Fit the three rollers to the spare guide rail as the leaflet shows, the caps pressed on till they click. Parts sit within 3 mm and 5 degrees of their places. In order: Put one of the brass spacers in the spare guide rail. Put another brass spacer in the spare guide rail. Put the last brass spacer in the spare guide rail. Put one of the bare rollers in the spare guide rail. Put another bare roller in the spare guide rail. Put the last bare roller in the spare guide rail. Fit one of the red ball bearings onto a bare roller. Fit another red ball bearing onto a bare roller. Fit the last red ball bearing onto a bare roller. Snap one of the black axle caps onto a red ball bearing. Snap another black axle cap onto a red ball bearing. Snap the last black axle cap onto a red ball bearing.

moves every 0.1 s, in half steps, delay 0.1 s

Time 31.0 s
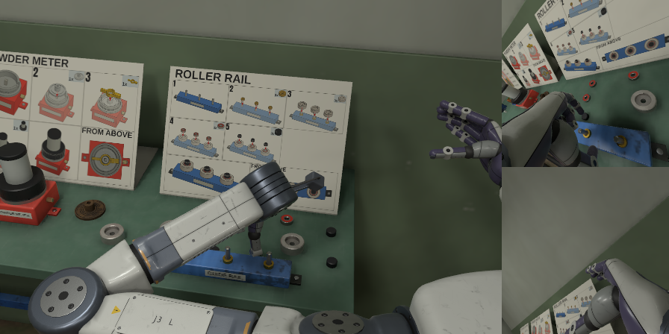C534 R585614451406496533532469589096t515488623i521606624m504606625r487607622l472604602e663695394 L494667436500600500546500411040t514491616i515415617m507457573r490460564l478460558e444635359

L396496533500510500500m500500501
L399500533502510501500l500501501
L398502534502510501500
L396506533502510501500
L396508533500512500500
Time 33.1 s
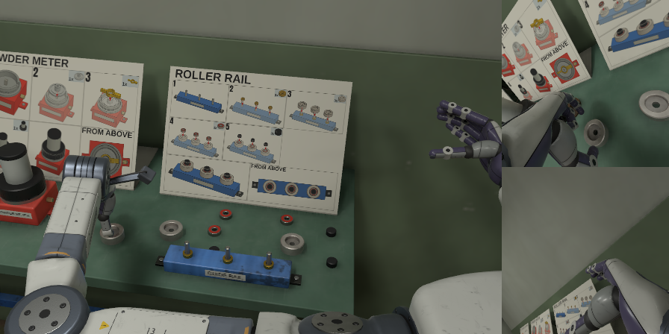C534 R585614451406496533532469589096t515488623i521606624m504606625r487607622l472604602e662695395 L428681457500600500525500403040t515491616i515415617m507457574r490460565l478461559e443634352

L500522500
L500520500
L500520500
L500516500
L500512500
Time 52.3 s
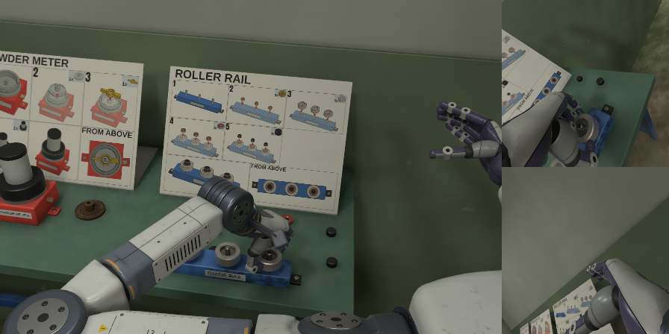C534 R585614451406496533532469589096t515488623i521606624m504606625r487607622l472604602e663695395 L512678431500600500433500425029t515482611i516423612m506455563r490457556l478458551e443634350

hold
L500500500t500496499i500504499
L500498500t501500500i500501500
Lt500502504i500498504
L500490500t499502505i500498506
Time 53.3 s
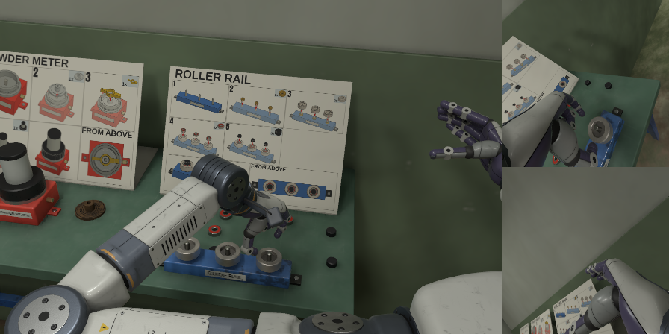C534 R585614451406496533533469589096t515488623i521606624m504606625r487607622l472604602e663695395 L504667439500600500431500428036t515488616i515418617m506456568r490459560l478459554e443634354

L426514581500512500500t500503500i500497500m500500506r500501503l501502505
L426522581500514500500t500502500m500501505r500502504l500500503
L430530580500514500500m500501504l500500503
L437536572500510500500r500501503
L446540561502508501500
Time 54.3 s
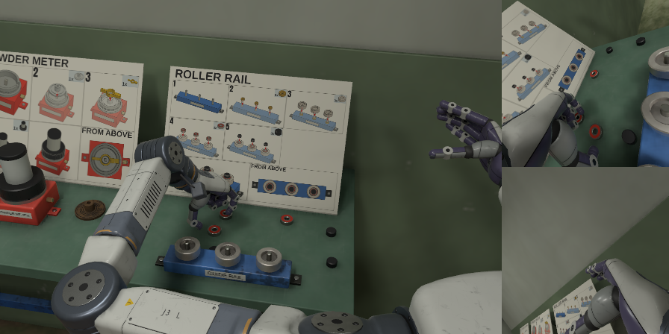C534 R585614451406496533532469589096t515488623i521606624m504606625r487607622l472604602e663695395 L482680463500600500422500438040t515491616i515416617m506457574r490460566l479461559e449643371

hold
hold
L500504500t501492492i501510491
L501508498t500494497i500502500
L501512498t500495499i500504499m500500498r500500499l500500499
L501512498t500499495i500501495m500500501r500500501l500501500
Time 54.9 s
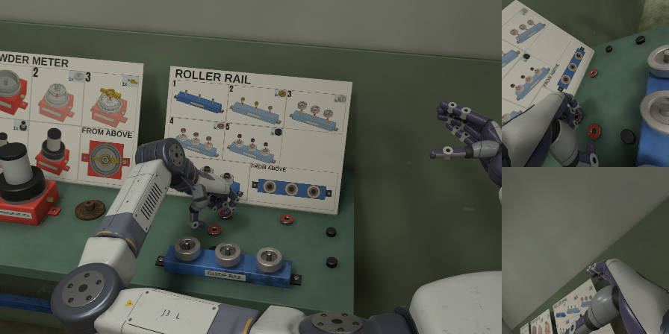C534 R585614451406496533532469589096t515488623i521606624m504606625r487607622l472604602e663695395 L482682463500600500422500438031t516485612i515420615m506457574r490460566l479461559e449643371

L501510498i500501492m500500501r500500501
L501512498i500500495l500500501
L501520498t501497499i501502499
L500526500i500503499m500500499r500500499l500499500
L500526500t500498500i500503500m499500500r500500499
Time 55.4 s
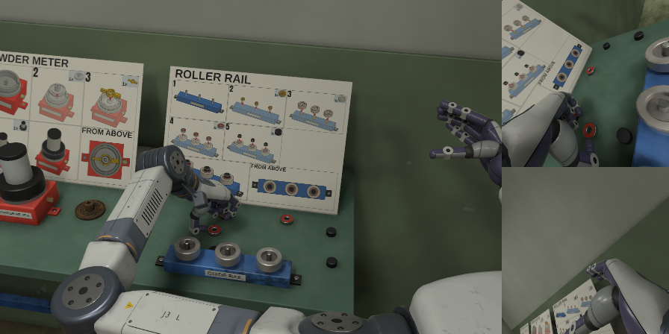C534 R585614451406496533532469589096t515488623i521606624m504606625r487607622l472604602e663695395 L483687463500600500422500438026t516481607i516425607m506457574r490460566l479461560e449644370

L500524500t500498499i500503499m500500499
L500518500t500495499i501506499m500500497r500500498l500500498
L500510500t500500499i500499500m500500501r500500501l500501500
Lt500502500i500498501m500500501r500500501
Lt501503500
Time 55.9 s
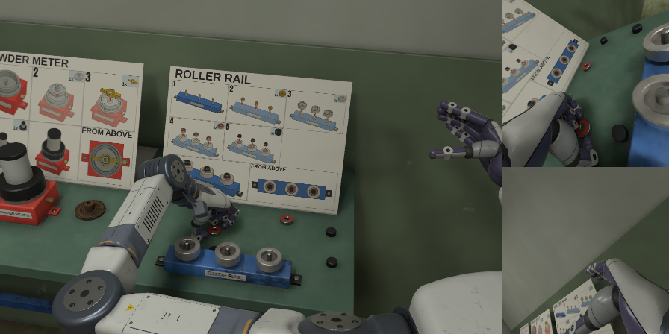C534 R585614451406496533532469589096t515488623i521606624m504606625r487607622l472604602e663695395 L483690463500600500422500438024t516480606i517427607m506457574r490460566l478461559e449645370

Lt500501501
Li499498501
hold
Lt501489500i501511501
L500502503
Lt501489499i502512500
L499504502499500502500t500499499i500500499
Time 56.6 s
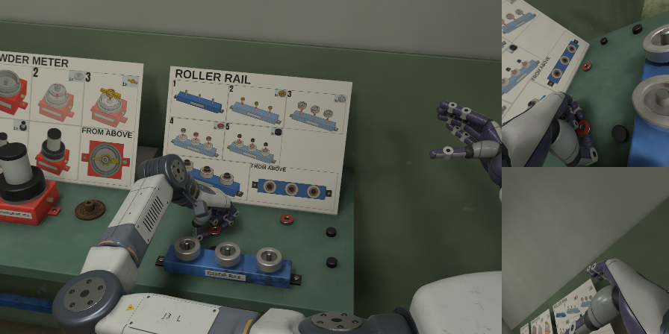C534 R585614451406496533533469589096t515488623i521606624m504606625r487607622l472604602e663695395 L483690463500600500422501438014t517474607i517434609m506457574r490460566l478461559e449645370

Lt499501498i500502498m500500499r500500499l501499499
Lt500499498i501505497m500500497r500500497l501499497
Lt500497498
Lt501495499i501507499m500500497r500500497l501500497
Lt500495498m500500497r500500497l500500498
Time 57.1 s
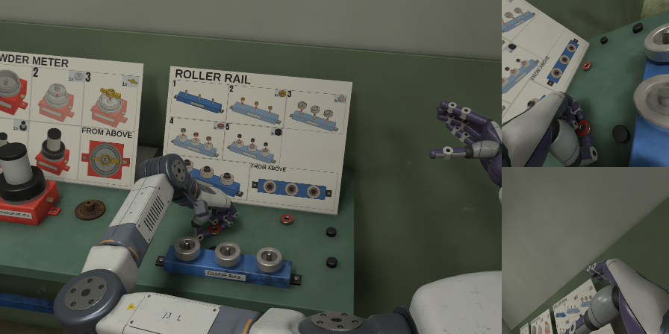C534 R585614451406496533532469589096t515488623i521606624m504606625r487607622l472604602e663695395 L483690463500600500422500438014t517474606i518434607m506457571r490460563l479461556e449646371

Li501507498m500500497l500500498
Lm500500497r500500497l500500498
hold
Lm500500497r500500497l500499498
hold
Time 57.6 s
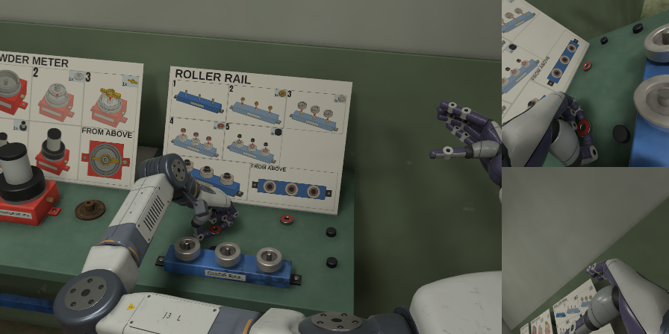C534 R585614451406496533532469589096t515488623i521606624m504606625r487607622l472604602e663695395 L483690463500600500422500438014t518474606i518434608m506456567r491460559l479460553e449645371

L500496500m500500497r499499498l500499498
L500486500
L500468500
L500448500t500496498i501508497m500499499r500499499l500499499
L493436484500496500500
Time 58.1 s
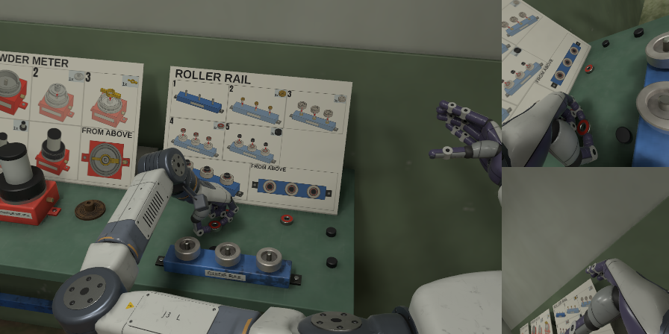C534 R585614451406496533532469589096t515488623i521606624m504606625r487607622l472604602e663695395 L483684463500600500422500438014t518474606i518434608m506456564r490459557l478459551e449644371

L482434459500488500500e478462452
L470442433500480500500r500498499
L463452419500474500500
L463464417498474499500
L466474422498476499500
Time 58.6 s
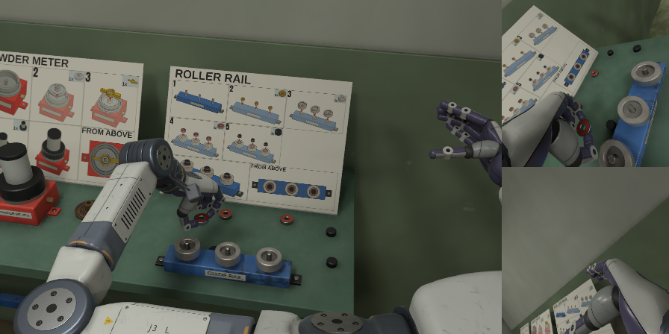C534 R585614451406496533532469589096t515488623i521606624m504606625r487607622l472604602e663695395 L475670447500600500434500425014t518474607i517434608m506455563r490457556l478458551e443633351

L474486441500482500500
L484504466500490500500
L492512485
L497510495
hold
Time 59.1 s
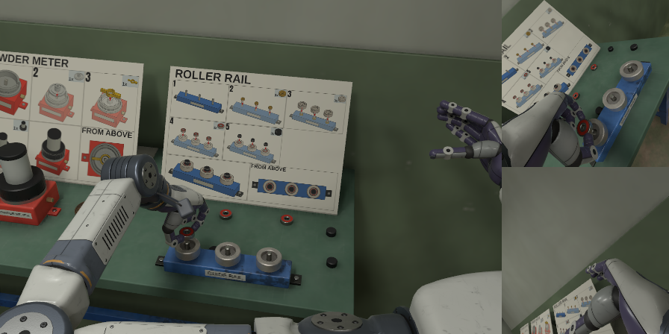C534 R585614451406496533532469589096t515488623i521606624m504606625r487607622l472604602e663695395 L471670438500600500441500419014t518474607i517434608m506455563r490457556l478458551e442627339

hold
hold
L500506500
L500516500
L500518500
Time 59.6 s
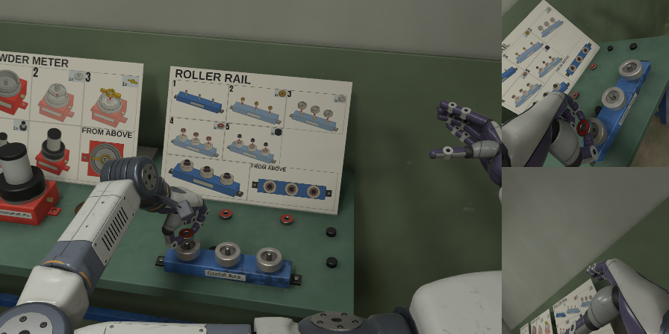C534 R585614451406496533532469589096t515488623i521606624m504606625r487607622l472604602e663695395 L471672437500600500441500419014t518474607i517434608m506455563r490457556l478458551e442627339

L500514500
L500514500
L500514500
L500512500
L500508500
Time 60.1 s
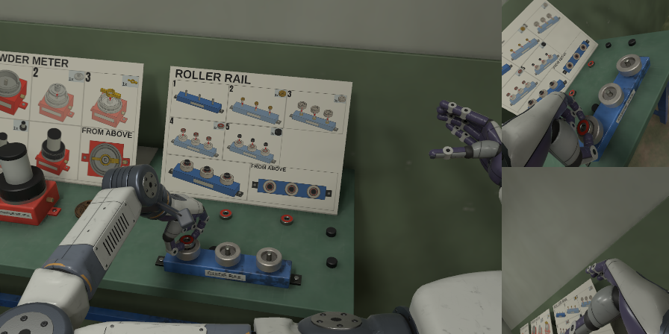C534 R585614451406496533532469589096t515488623i521606624m504606625r487607622l472604602e663695395 L471675437500600500441500419014t518474607i517434608m506455563r490457556l478458551e442627339

L500504500
hold
hold
Lt499498499i500504498
L500500500t499500500i500501500
L500496500t500502500i500498500
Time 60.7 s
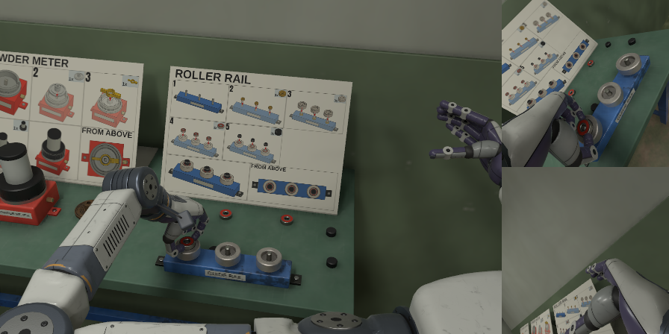C534 R585614451406496533532469589096t515488623i521606624m504606625r487607622l472604602e663695395 L471675437500600500441500419014t518474607i517434608m506455563r490457556l478458551e442627339

L499492502t500505501i500496500
L500486503
L500484503t500502500i500497500m500500501r500500501l500500501
L500488500m500501505r500502504l500502504
Lt499499499m500500506r500501503l500501503
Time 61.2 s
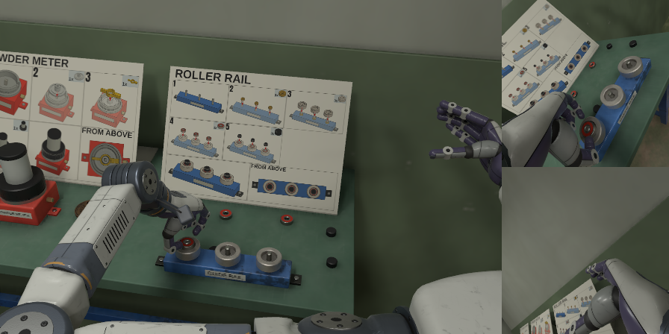C534 R585614451406496533533469589096t515488623i521606624m504606625r487607622l472604602e663695395 L471672438500600500441500419021t518478607i517429608m506456565r490458557l478459552e442627340

Lm500500506r500502506l501502505
Lm500500506r500501505l501500503
Lr500500504l500500503
Lt500495500i500506500m500500503r500500504l500501503
L500498500t501495500m500500502
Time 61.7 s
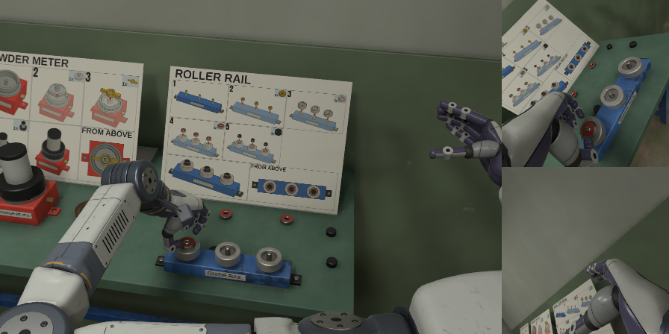C534 R585614451406496533532469589096t515488623i521606624m504606625r487607622l472604602e663695395 L471672438500600500441500419019t517477607i517430608m506456573r490459564l478460558e442627339

Li501506500
L500500500i501505500
L500504500t500498500
L500508500t500498500
L500510500t500497500
